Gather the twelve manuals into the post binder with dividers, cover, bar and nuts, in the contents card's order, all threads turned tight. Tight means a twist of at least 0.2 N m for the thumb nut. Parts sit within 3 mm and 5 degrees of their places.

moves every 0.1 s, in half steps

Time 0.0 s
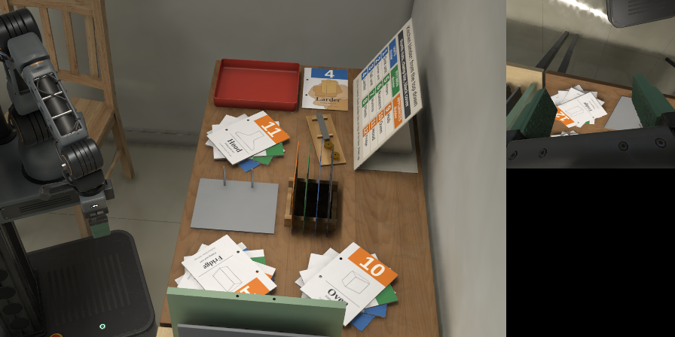C546 R407804505500600499467501594094e365721571

hold
R500494500
R500480500e500482500
R500464500e500464500
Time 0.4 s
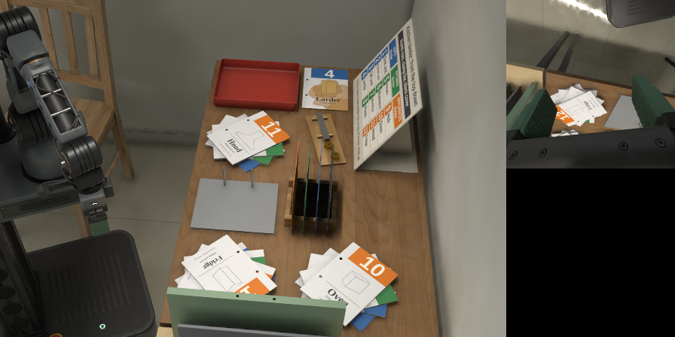C546 R407801505500600499467501594094e364719571

R500454500e500454500
R500456500e500456500
R500462500e501458498
R500478500e502472497
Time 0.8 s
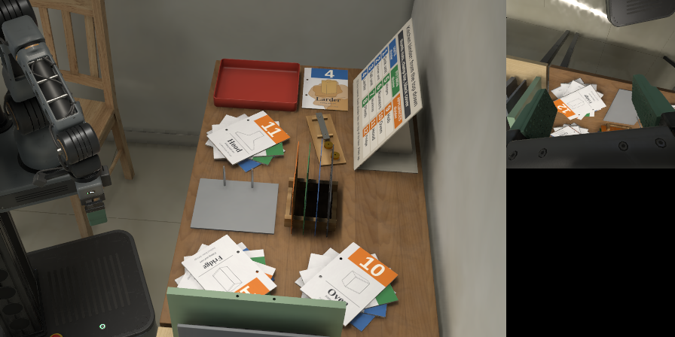C546 R407792505500600499467501594094e364710571

hold
hold
hold
hold
hold
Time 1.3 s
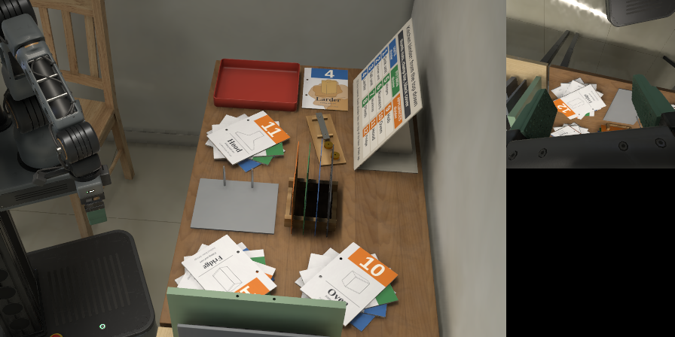C546 R407792505500600499467500594094e365709571

B500500495
B500500484
B499500467
B498500451
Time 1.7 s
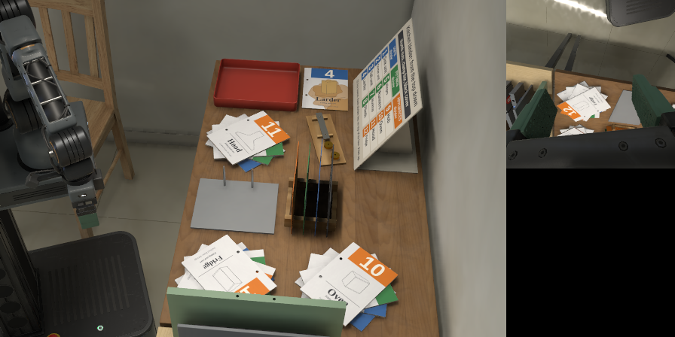C546 R402792501500600499473501596094e364709570

R498500499 B498500439
B498500432
B498500429
B498500431
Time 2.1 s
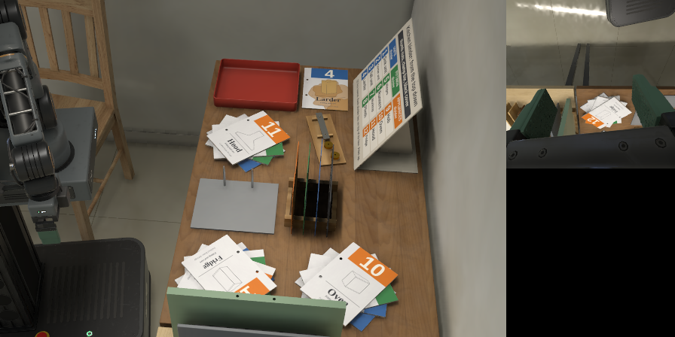C546 R385792490500600499493501600094e361709565

B498500436
R500500500 B498500445
B499500458
B499500474
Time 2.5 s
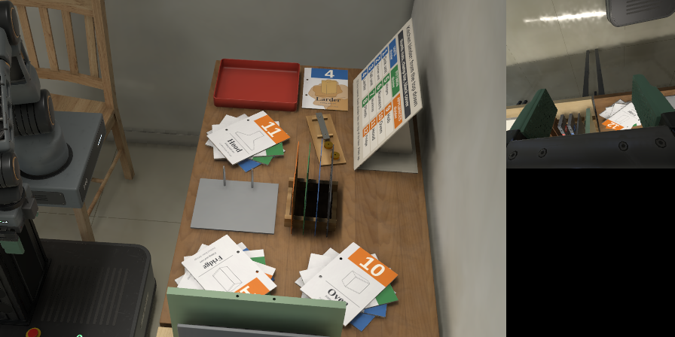C546 R370792485500600500508500600094e358709562

hold
R502500501
hold
hold
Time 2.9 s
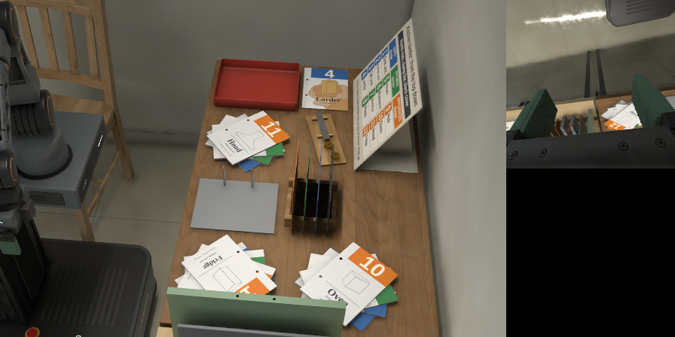C546 R370792485500600500509500600094e358709562

hold
R502500501
R510504499500502500500
R523508498500504500500
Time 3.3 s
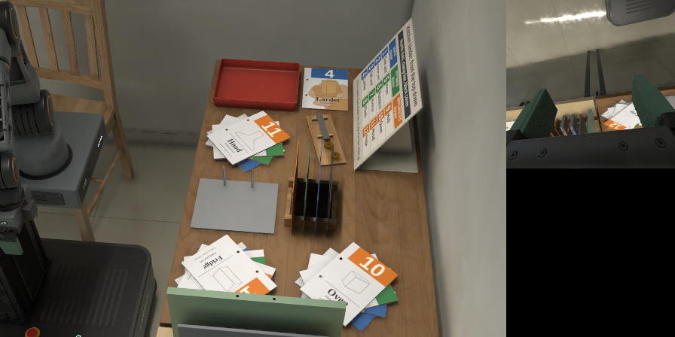C546 R371793485500600500509500600094e358709562

R544516498498508499500
R566522497497512498500
R589530498497518498500
R605538499496522495500
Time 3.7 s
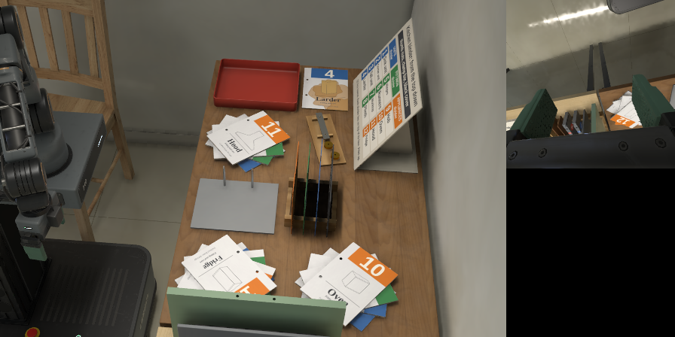C546 R387798484501600497520502598094e361710558

R614540500494522494500
R618540502492522495500
R618540505492522495500
R620540506491522492500
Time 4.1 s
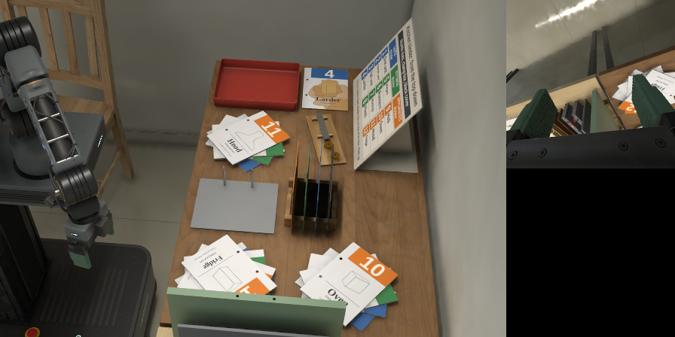C546 R412807485503600492536507593094e370713551

R619540508489524491500
R618540509489522491500
R618540512490522489500
R620540513490522486500
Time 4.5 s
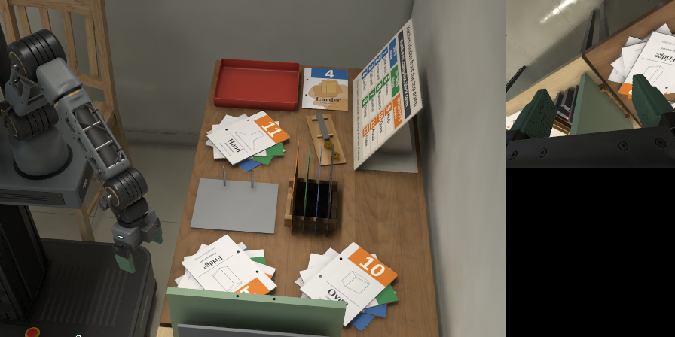C546 R437815487508598484551510585094e383718547

R621540516489522484500
R621540516488522482500
R617540518488520482500
R617540521489520481500
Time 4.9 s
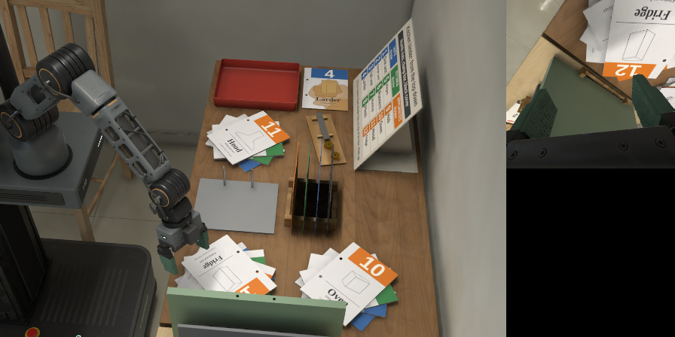C546 R463824491516595473565510575094e397727545

R616538523491520477500
R612538522492518478500
R594532520494516480500
R576528518495512482500
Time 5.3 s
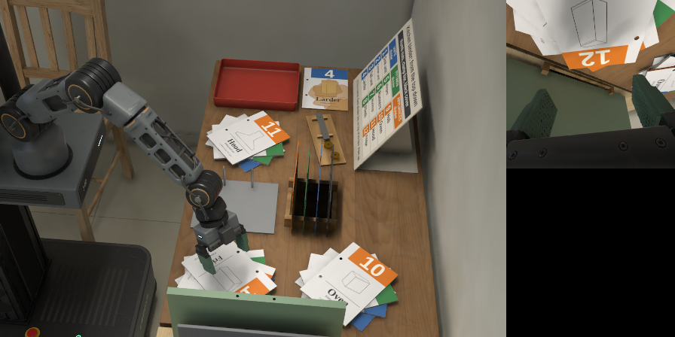C546 R485832496526590466576503565094e409738547

R553518513494508487500
R533510507497504491500
R515502503
hold
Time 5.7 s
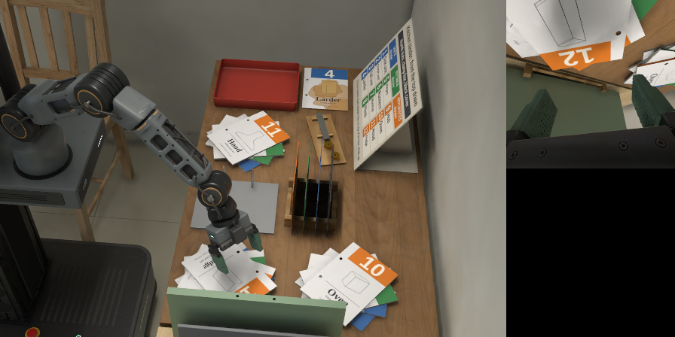C546 R491834498530588464577500563094e413742548

R500500500
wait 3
R498500499
R499500497
hold
hold
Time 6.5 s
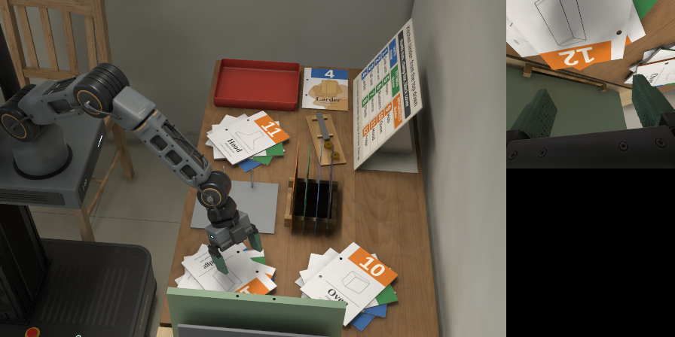C546 R491834497530588464577500563094e413742547

hold
R505506492
R512516482
R524532463500502500500
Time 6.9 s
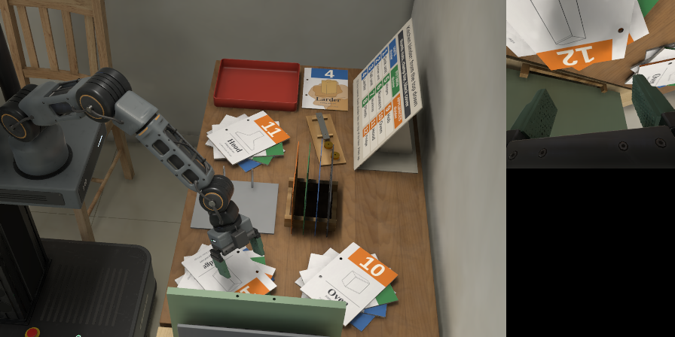C546 R493836495530588464577500563094e414744546

R534546448
R542558434
R546562429
R538560441
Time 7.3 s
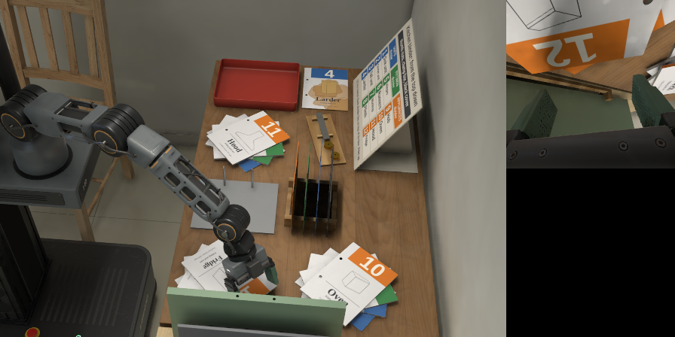C546 R501849481529589464578500563094e421765539

R525550461
R510534485
R497522505498498499500
R492508528498486499500
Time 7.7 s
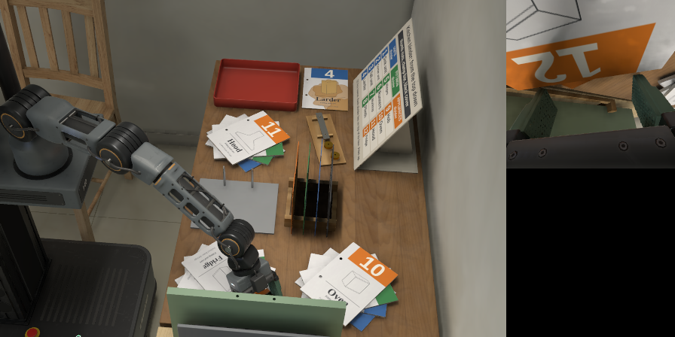C546 R503855479530588464577500564094e422777537

R491502544500472500500
R488500556500460500500
R485500564500452500500
R481500566500448500500
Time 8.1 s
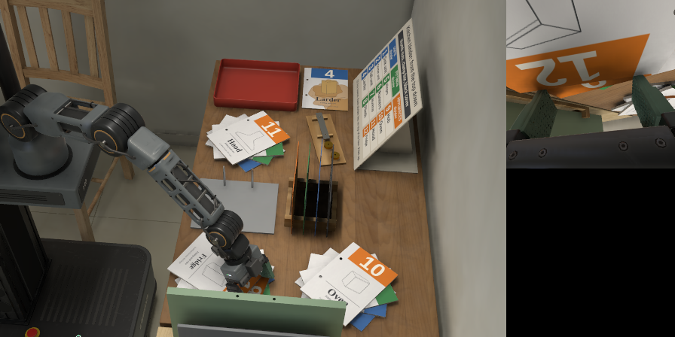C546 R500855491540588474554500584094e420764539

R478500564500448500500
R476500559502450501500
R475500553502454501500
R476500537500466500500
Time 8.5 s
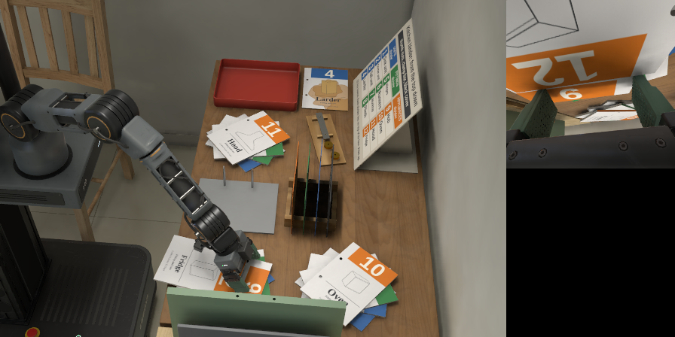C546 R495855503546588489523500597094e418755541

R480498520500480500500
R490490508
R496478502497496501493
R486468500487492501500
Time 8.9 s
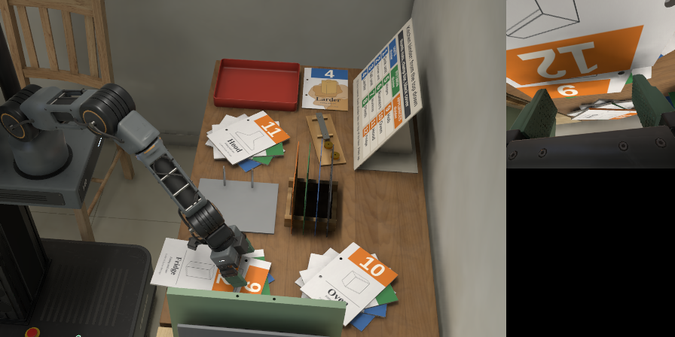C546 R492852505546588491516502599094e416751541

R469462499473482502485
R456462498457470503500
R449468498446462503482
R443478499444458502500
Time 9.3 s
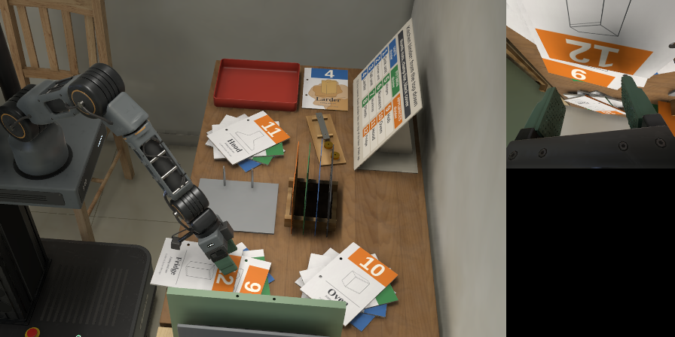C546 R483845505549583473493535593070e411740545

R441484500447458501489
R435490501446454499500
R430492502444450497487
R423494505447448494500
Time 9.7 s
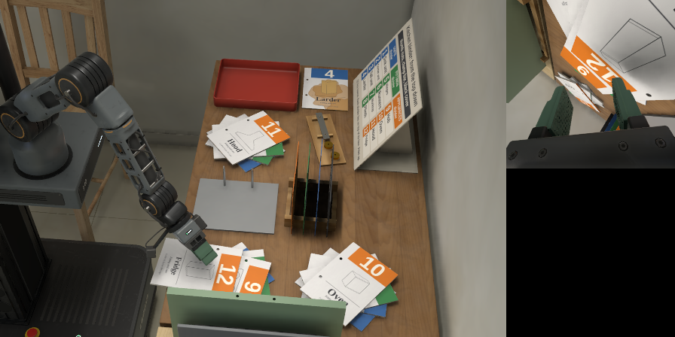C546 R469842505562568462465568565048e405733546

R417496506447446490483
R408496510449446479500
R400496511453448470493
R396496514459456460500
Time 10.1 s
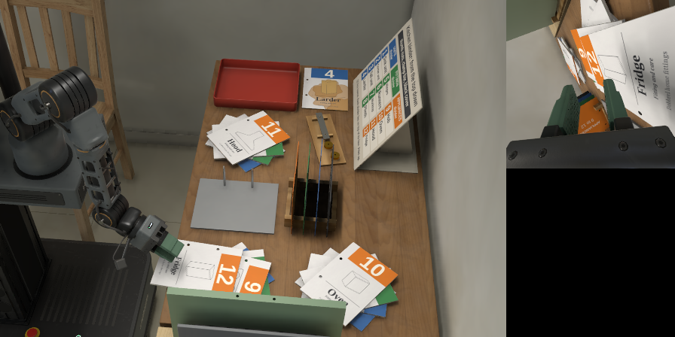C546 R449841508585542470462590520032e398735535

R396498514467466448500
R417510511477476447500
R446526506485482453500
R476534501491488466500
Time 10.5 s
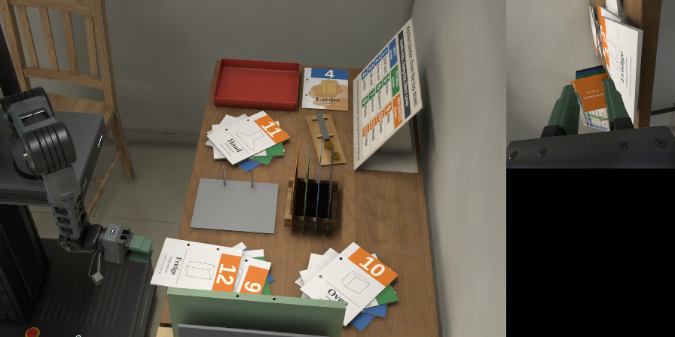C546 R433844511598506482494600502032e389754514

R491532499496494481500
R498520499498498492500
R500508500
hold
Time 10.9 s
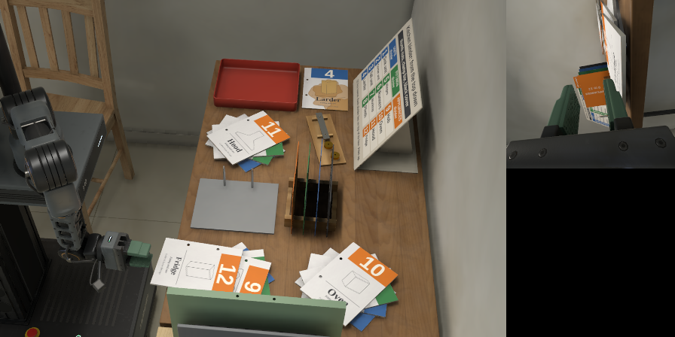C546 R433847510599500483500600500032e388763509

hold
R500510500
R500522500500502500500
R500538500
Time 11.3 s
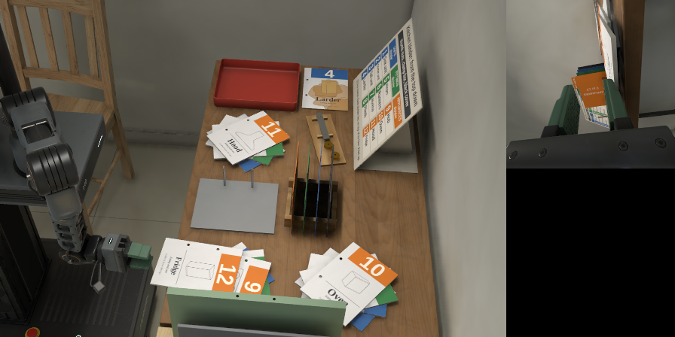C546 R433850511598500483500600500032e389766509

R504546498
R518538495
R532522495
R534510496
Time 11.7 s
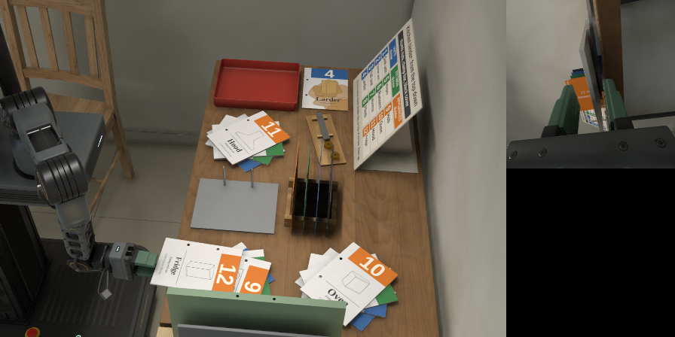C546 R437857510598499483501600500032e393773509

R525502495
R513498499
R504498500
R500500500
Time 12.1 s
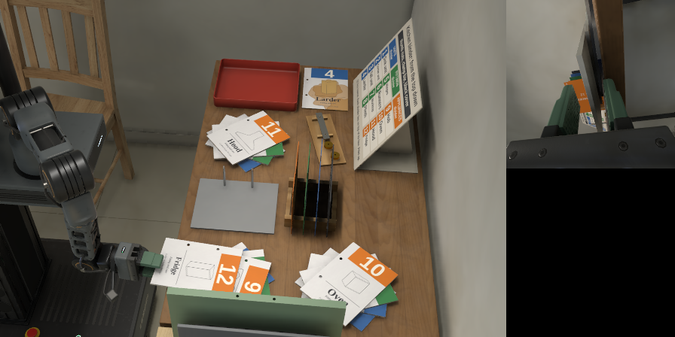C546 R440857509598500482500600500032e395773511

R498500499499500502468
R500500500
R500500500500500500500
hold
R500500500
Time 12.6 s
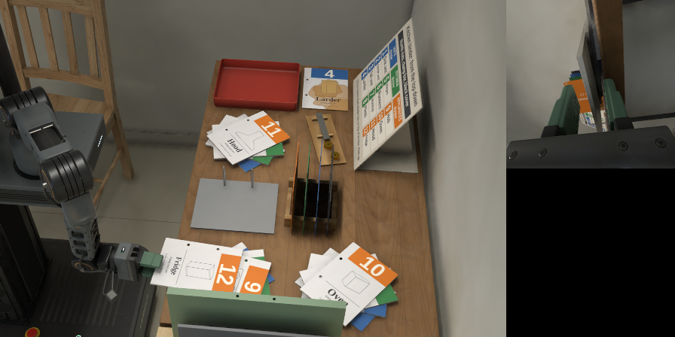C546 R440857509598500482500600500032e395773511

hold
hold
hold
hold
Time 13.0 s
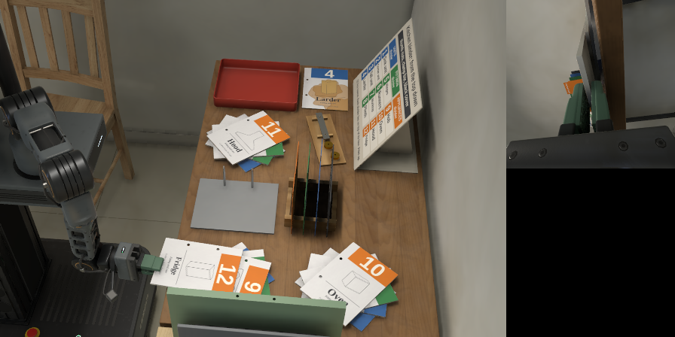C546 R440857509598500482500600500005e395773511

hold
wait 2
R500498500
R503490499
R504478500
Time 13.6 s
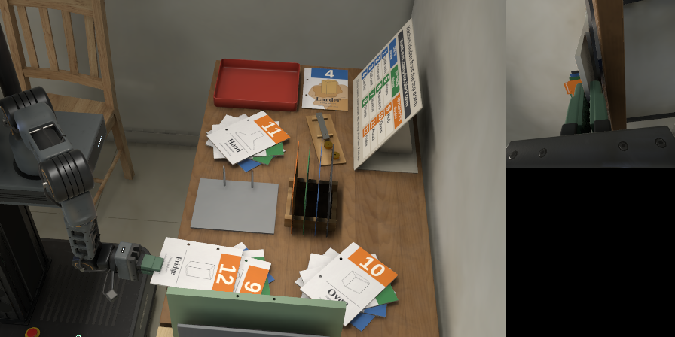C546 R440857509598500482500600500004e395772511

R509454501
R512434503
R521420519
R531420541499498497500
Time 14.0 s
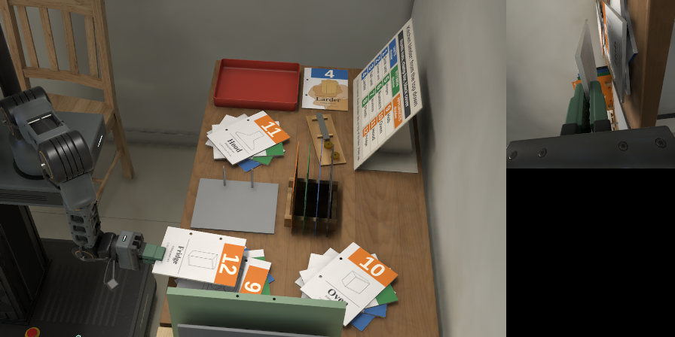C546 R443844511598501482499600500004e396759516

R538440567499496497500
R541464588501494498500
R541484598501494498500
R540492600498494499500
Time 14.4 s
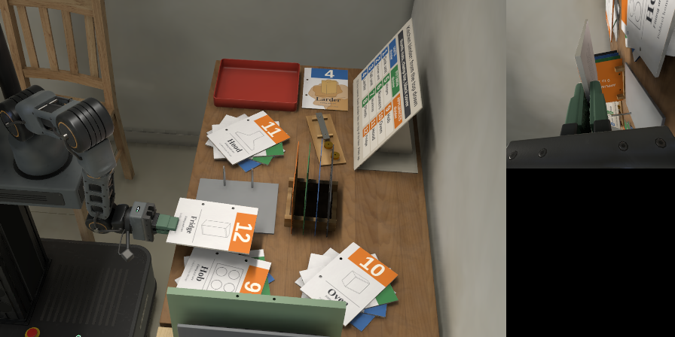C546 R451835528599500485500600500004e408750530

R540496600498494499500
R540496600501492498500
R538498596501492498500
R532502590
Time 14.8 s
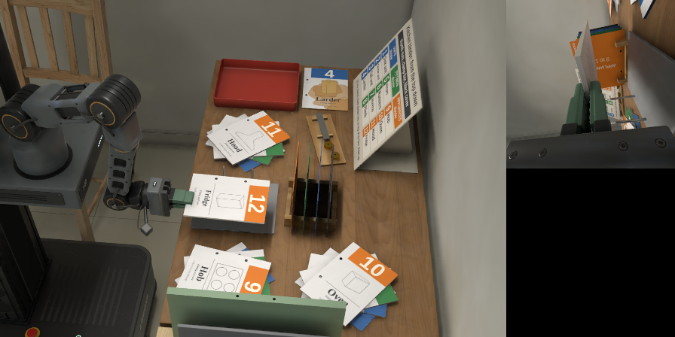C546 R460834549599500490500600500004e420750550

R521506575500496500500
R511510557
R507512538
R504510527
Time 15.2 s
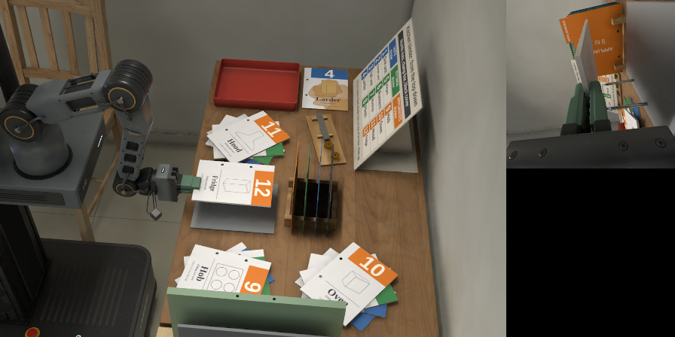C546 R463837562600501492499600500004e425752564

hold
R500500504
hold
hold
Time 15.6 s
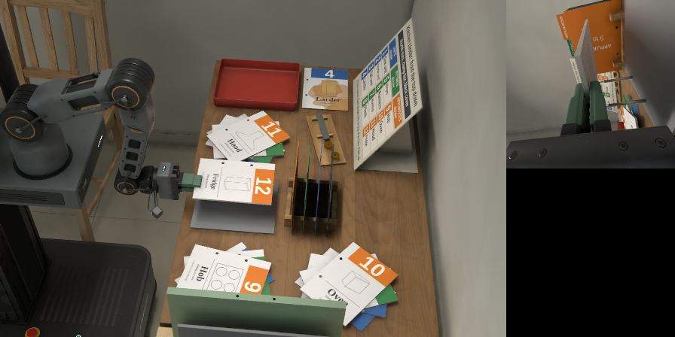C546 R463837564600501492499600500004e426753566

hold
hold
R501506498499502497500
R503514499498502496500
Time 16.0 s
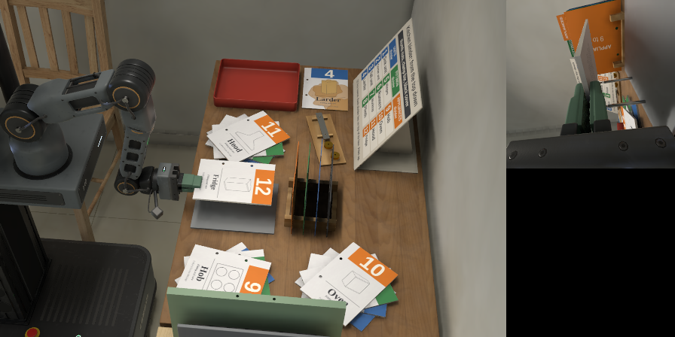C546 R463838564600500491500600500004e426754566

R502520501
R500522500
R498522499
R500520500
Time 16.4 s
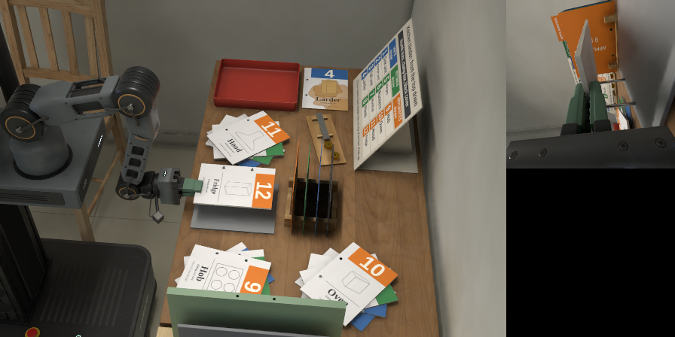C546 R463843564600499491501600499004e428759566

hold
R500502500
hold
hold
R500506500
